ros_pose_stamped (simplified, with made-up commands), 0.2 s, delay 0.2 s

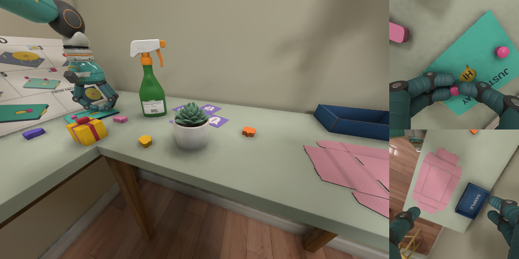R 364 -376 305, 0 0 -100, 100 3 0, 100, tips 0 -59 146, 12 58 146, -12 58 147. L 617 262 12, 0 0 -100, -3 100 0, 6, tips 0 14 129, 12 -8 130, -12 -11 131. Base. Head -6 31. Camera 184 -9 185, 85 -8 -52, -10 -100 0
right_pose: {position: {x: 0.3637, y: -0.3762, z: 0.3049}, orientation: {x: -0.697, y: -0.717, z: 0.000, w: 0.000}}
right_gripper: {position: 0.1003}
right_thumb: {thumb_x: 0.0000, thumb_y: -0.0593, thumb_z: 0.1457}
right_index: {index_x: 0.0115, index_y: 0.0582, index_z: 0.1464}
right_middle: {middle_x: -0.0115, middle_y: 0.0579, middle_z: 0.1467}
left_pose: {position: {x: 0.6167, y: 0.2624, z: 0.0125}, orientation: {x: 0.017, y: -1.000, z: -0.002, w: 0.002}}
left_gripper: {position: 0.0060}
left_thumb: {thumb_x: 0.0000, thumb_y: 0.0138, thumb_z: 0.1292}
left_index: {index_x: 0.0115, index_y: -0.0075, index_z: 0.1299}
left_middle: {middle_x: -0.0115, middle_y: -0.0110, middle_z: 0.1307}
base: {forward: 0.0000, left: 0.0000, turn_left: 0.000}
head: {pan: -0.098, tilt: 0.549}

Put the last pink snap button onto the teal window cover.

right_gripper: {position: 0.1005}
right_thumb: {thumb_x: 0.0000, thumb_y: -0.0592, thumb_z: 0.1457}
right_index: {index_x: 0.0115, index_y: 0.0586, index_z: 0.1463}
right_middle: {middle_x: -0.0115, middle_y: 0.0582, middle_z: 0.1466}
left_pose: {position: {x: 0.6166, y: 0.2625, z: 0.0109}, orientation: {x: 0.017, y: -1.000, z: -0.002, w: 0.001}}
left_gripper: {position: 0.0000}
left_thumb: {thumb_x: 0.0000, thumb_y: 0.0078, thumb_z: 0.1262}
left_index: {index_x: 0.0115, index_y: -0.0035, index_z: 0.1279}
left_middle: {middle_x: -0.0115, middle_y: -0.0050, middle_z: 0.1277}
